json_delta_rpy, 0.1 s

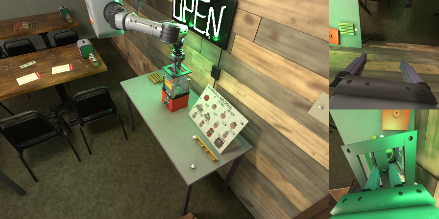R 400 -310 1079, 0 0 -100, 100 10 0, 28. L 395 506 1294, 0 0 -100, 0 100 0, 94. Base. Camera -184 -1399 1854, 29 66 -70, 91 -41 0

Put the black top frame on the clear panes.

{"right": {"position": {"x": 0.0, "y": -0.1, "z": -2.0}, "grip": 0.00}}
